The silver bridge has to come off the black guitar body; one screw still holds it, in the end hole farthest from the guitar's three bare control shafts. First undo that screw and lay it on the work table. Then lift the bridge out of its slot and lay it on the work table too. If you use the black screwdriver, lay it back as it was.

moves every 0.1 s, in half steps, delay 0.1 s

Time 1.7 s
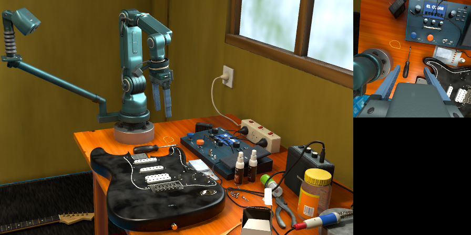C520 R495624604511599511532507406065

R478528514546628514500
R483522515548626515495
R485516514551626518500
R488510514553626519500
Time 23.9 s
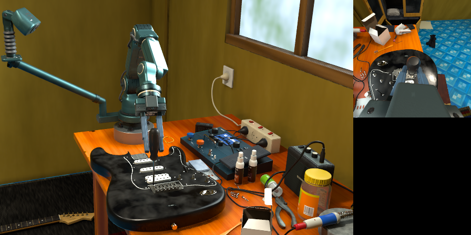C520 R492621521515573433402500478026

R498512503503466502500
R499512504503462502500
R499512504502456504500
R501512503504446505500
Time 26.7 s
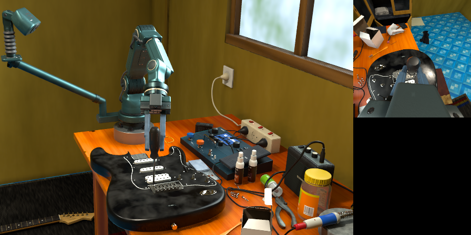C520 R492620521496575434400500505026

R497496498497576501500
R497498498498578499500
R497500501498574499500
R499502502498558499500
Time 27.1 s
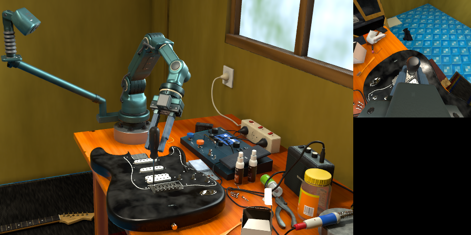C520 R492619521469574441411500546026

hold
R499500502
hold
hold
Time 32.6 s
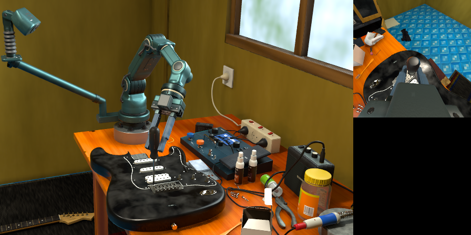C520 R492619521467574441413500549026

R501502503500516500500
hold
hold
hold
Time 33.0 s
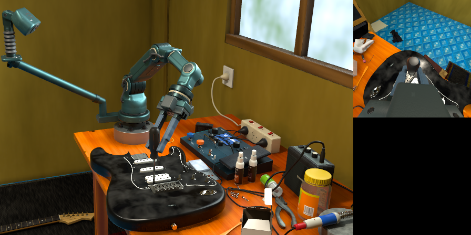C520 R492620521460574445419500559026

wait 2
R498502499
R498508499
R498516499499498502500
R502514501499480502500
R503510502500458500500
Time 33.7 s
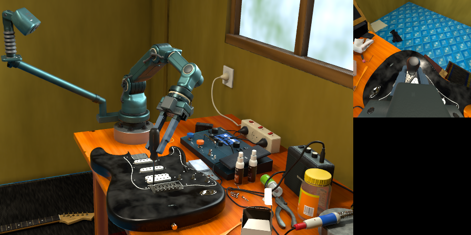C520 R491620521460573445419500558026

R503510502500436500500
R502512504501424498500
R502512504503422499500
R502512504503424499500
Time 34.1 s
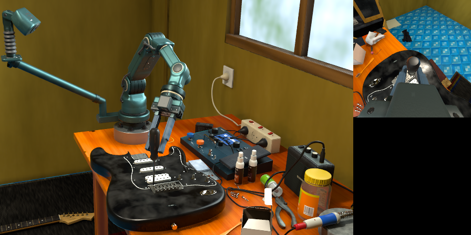C520 R492620521481573434404500528026

R502512504504436501500
R501512506504448501500
R499512504503458502500
R499512504503466502500
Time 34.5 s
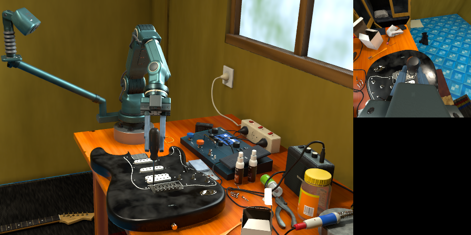C520 R492620521503573431400500496026

R499512504503470502500
R499512504503470502500
R499512504503468502500
R499512504503466502500
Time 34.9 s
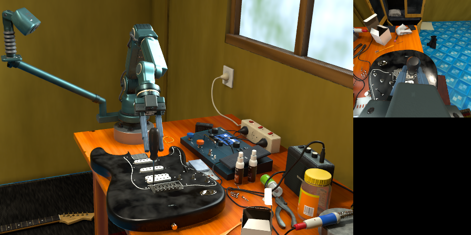C520 R492620522517572433403501476026

R499512504505462503500
R499512504504458505500
R499512504504448505500
R499512504502438504500
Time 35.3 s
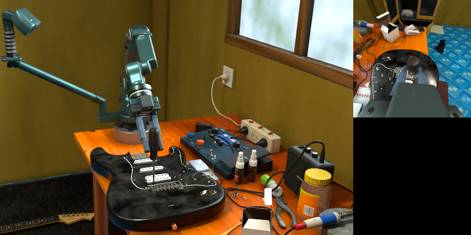C520 R492620522530572438410501457026

R501512503502428504500
R501512503502422504500
R501512503502426504500
R499510504501434503500
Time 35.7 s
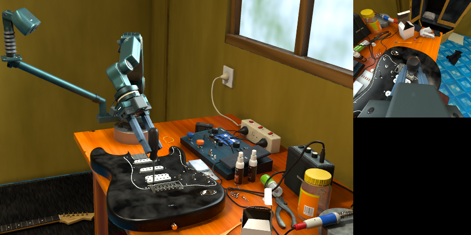C520 R492620522551573454433501426026

R501508503499464504500
R503502499499496504500
R504498498501530503500
R502492497501552503500
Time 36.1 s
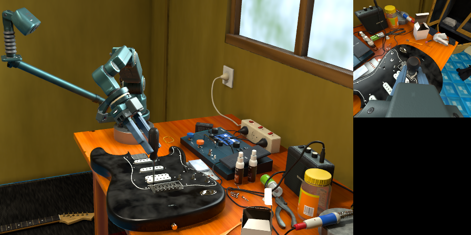C520 R493620522559573465448500414026

R499490497499566502500
R498492499500574500500
R497496501500570500500
R497498501500562500500
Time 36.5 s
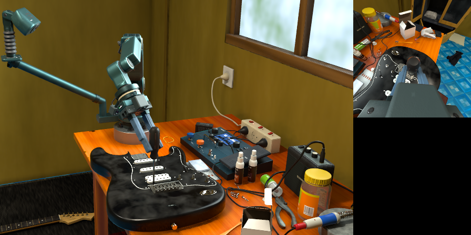C520 R493619521540574446420500440026

R498498499500552500500
R498498499500544500500
R499498497498538499500
R501498498498534499500
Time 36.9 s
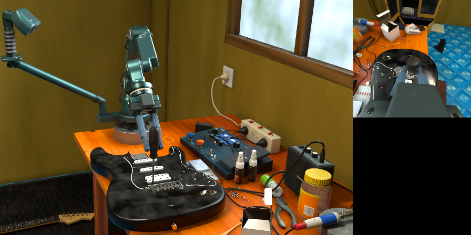C520 R492619521524574437407499464026

R501498498498530499500
R500498500498530499500
R500498500498532499500
R500500500501534498500
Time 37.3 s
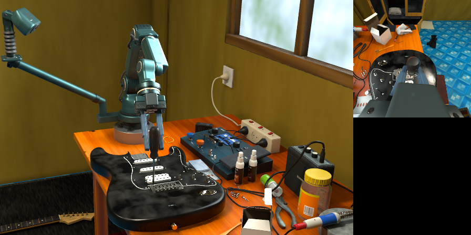C520 R492619521511574433401499483026

R498500499501542498500
R498500499500554500500
R497498498498568499500
R497498498497578501500
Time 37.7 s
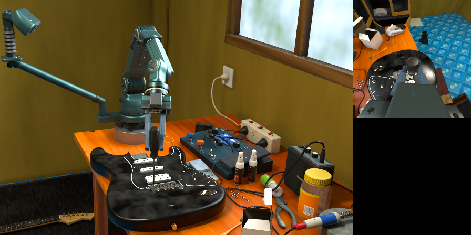C520 R492619521494574433400499508026

R497498498497578501500
R497500501497574501500
R498500503498560499500
hold
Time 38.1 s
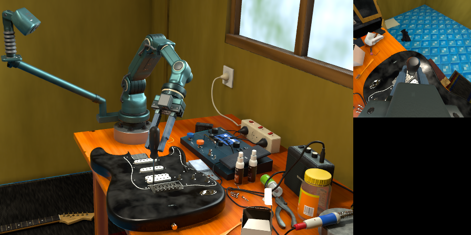C520 R492619521466573441413500549026

hold
R500500500500504500500
R500500500
hold
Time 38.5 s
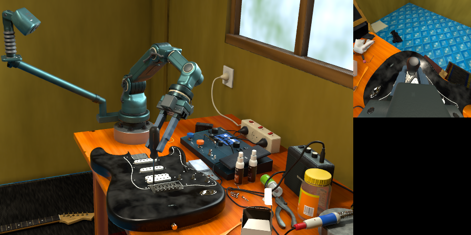C520 R491619521460573445419500559026

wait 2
R500500500
R500502500
R500510500
R500516500500498500500
R500514500500480500500
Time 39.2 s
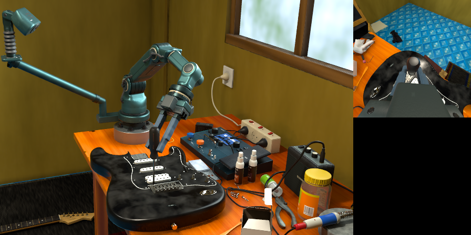C520 R491620521460573445419500559026

R503510499500458500500
R503510502502436501500
R503512502503424499500
R502512504503422499500
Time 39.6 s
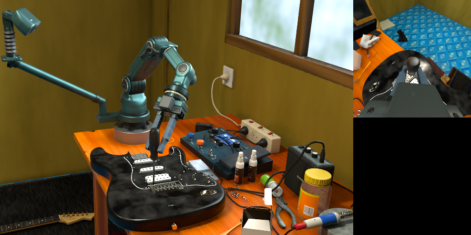C520 R492620521470573438410500543026

R502512504503426499500
R501512506503436499500
R501512506504448501500
R501512506503458502500
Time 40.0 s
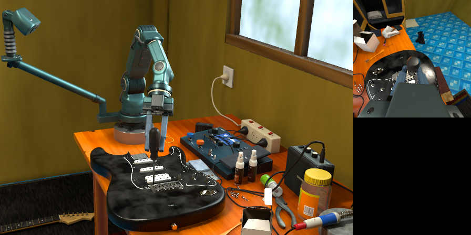C520 R492620521501573431400500499026

R499512504503464502500
R499512504503468502500
R499512504503470502500
R499512504503470502500
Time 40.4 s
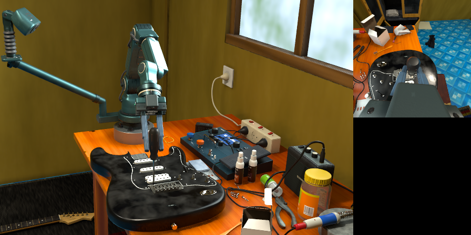C520 R492620521513572432402501481026

R499512504505466503500
R499512504505462503500
R501512503505456503500
R499512504504448505500
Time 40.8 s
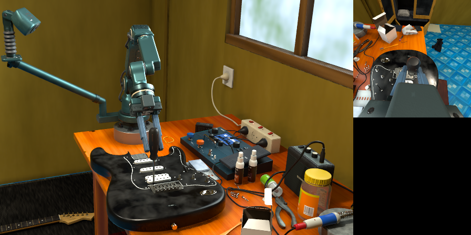C520 R492620522527572436407501462026

R499512504502438504500
R501512506502428504500
R501512503502422504500
R501512503502426504500
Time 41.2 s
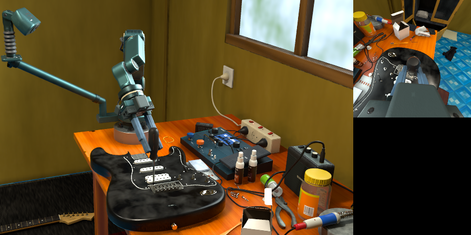C520 R492620522546572449425501434026

R499512504501434503500
R501508503499464504500
R503502499499496504500
R504498498501530503500
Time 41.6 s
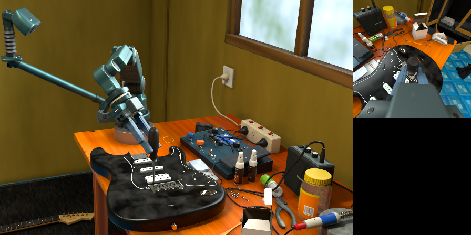C520 R492620522559572465449501414026

R501492498501552503500
R499490497499566502500
R498492499500574500500
R497498501500570500500
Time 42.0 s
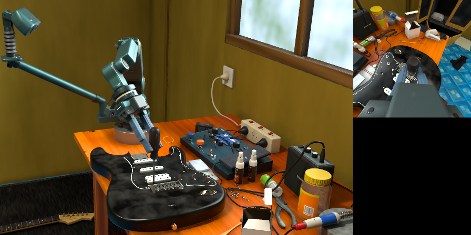C520 R493619521546574450427500432026

R497498501500562500500
R498498499500552500500
R499498497500544500500
R499498497498538499500
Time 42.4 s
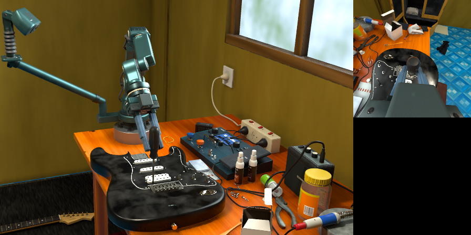C520 R492619521526574438408499461026

R500498500498534499500
R500498500498530499500
R500498500498530499500
R501498498498532499500
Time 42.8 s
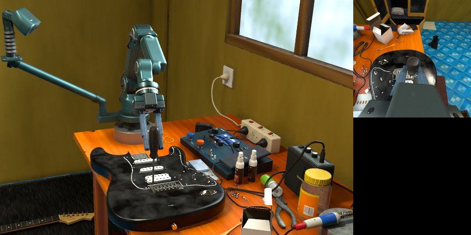C520 R492619521515574434403499477026

R500500500501534498500
R498500499501544498500
R497500498500554500500
R497498498497568501500
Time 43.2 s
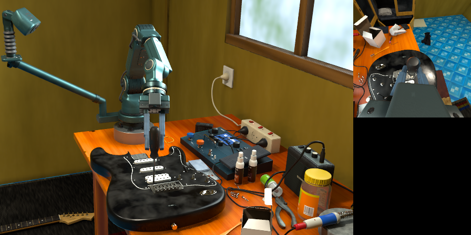C520 R492619521500574433400500500026

R497498498497576501500
R496498499498578499500
R497498501498574499500
R498500503498560499500
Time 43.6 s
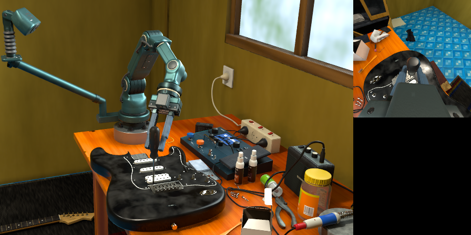C520 R492619521472574438408500540026

hold
R499502502500518500500
hold
hold
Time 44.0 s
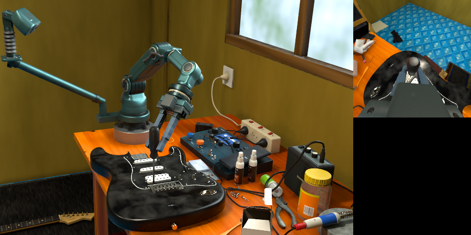C520 R491619521460573445419500559026

hold
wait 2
R502502501
R502510501
R502516501500496500500
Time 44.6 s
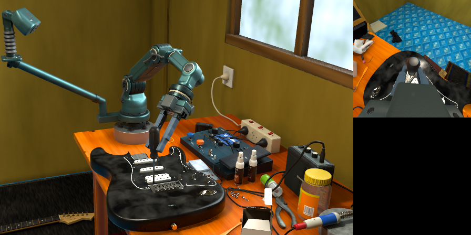C520 R491619521460573445419500559026

R500514500500478500500
R502510501500456500500
R503510502501436498500
R502512504501426498500
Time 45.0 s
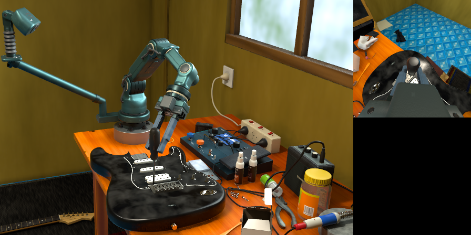C520 R492620521467573440412500547026

R502512504501422498500
R503512507503426499500
R501512506504436501500
R501512506504448501500
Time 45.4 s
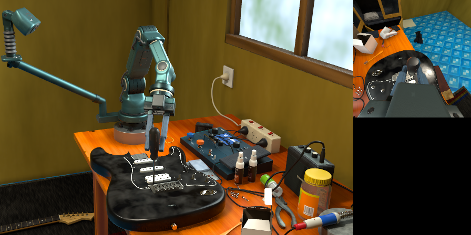C520 R492620521498572431400500503026

R499512504504458501500
R499512504503464502500
R499512504503468502500
R499512504503470502500
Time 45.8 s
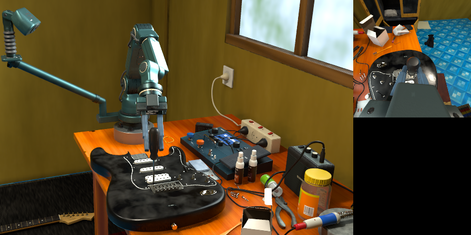C520 R492620522512572432401501484026

R499512504503470502500
R499512504503466502500
R499512504505462503500
R501512503505456503500
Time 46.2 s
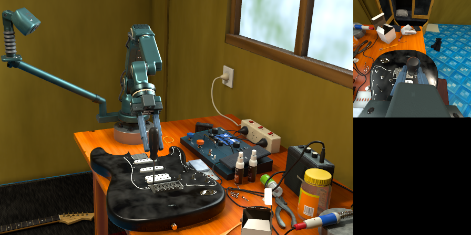C520 R492620522523572435406501467026

R501514503505448503500
R501512503502438504500
R499512504502428504500
R501512506501424503500
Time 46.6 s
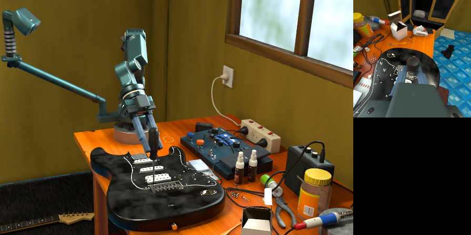C520 R492620522543572447422501438026

R499512504501428503500
R499512504501436503500
R501508503
R503504499499492504500
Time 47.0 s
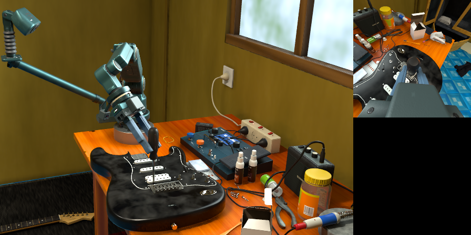C520 R492620522559572464447501415026

R504498498502526504500
R504492498501552503500
R501492498501566503500
R498492499500574500500
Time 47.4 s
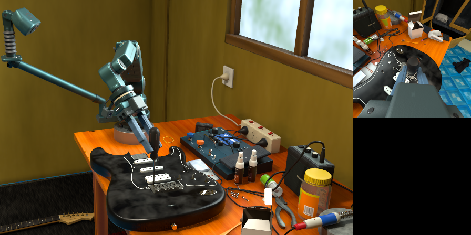C520 R493619521549574454431500427026

R496496499500570500500
R497498498500564500500
R498498499500552500500
R499498497500544500500
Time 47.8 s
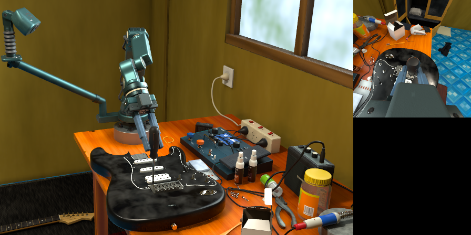C520 R492619521528574439410500457026

R500498500498538499500
R498498499498534499500
R500498500498532499500
R501498498498530499500
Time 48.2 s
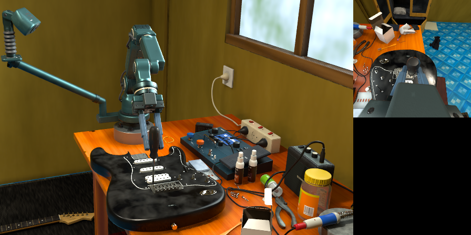C520 R492619521516574434403499476026

R501498498498532499500
R500498500498534499500
R498500499500544500500
R498500499500554500500
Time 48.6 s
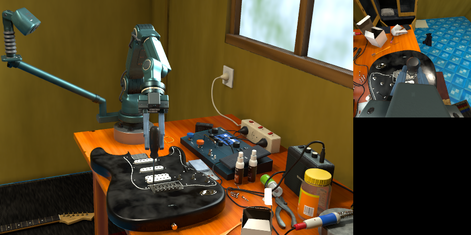C520 R492619521505574432400500492026

R497498498498566499500
R497498498498576499500
R496498499498578499500
R497500501498574499500
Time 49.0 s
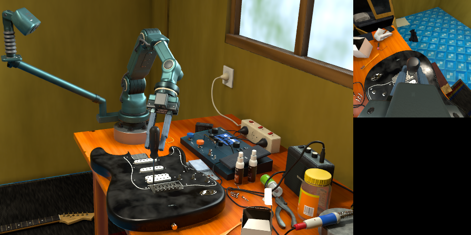C520 R492619521480574435404500529026

R498500503498562499500
R498502503500540500500
hold
hold
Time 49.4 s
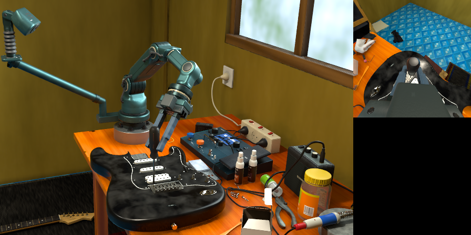C520 R491619521460573445419500559026

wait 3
R500502500
R500510500
R500516500500496500500
R503514499500478500500
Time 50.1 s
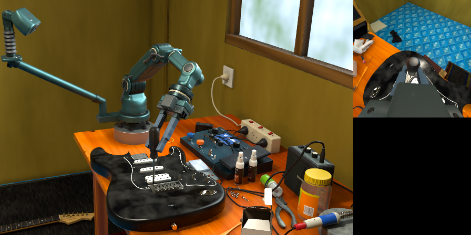C520 R491620521460573445419500559026

R503510502500458500500
R503512502500438500500
R504512505501426498500
R504512505503422499500
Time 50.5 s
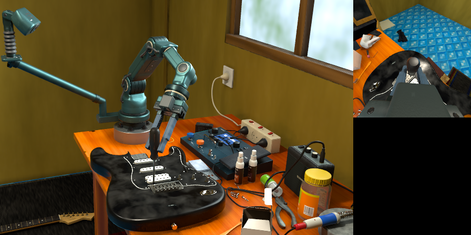C520 R492620521473573437408500539026

R504512505503426499500
R502512504504436501500
R501512506504446501500
R499512504504458501500
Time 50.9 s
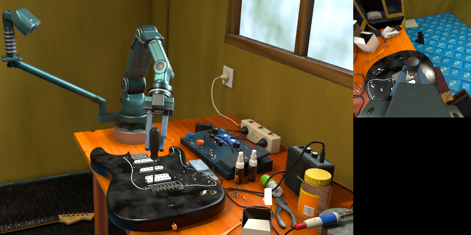C520 R492620521500573431400500500026

R499512504504464501500
R499512504504468501500
R499512504503468502500
R499512504503468502500
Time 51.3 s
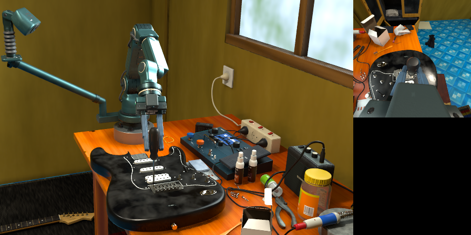C520 R492620521515572433402501480026

R499512504503466502500
R499512504505462503500
R499512504505456503500
R502514504504446505500
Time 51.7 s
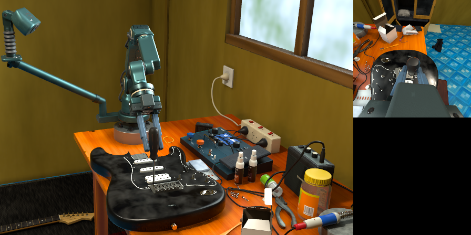C520 R492620522527572436408501462026

R501512506502438504500
R501512506502430504500
R501512503502424504500
R501512503502428504500
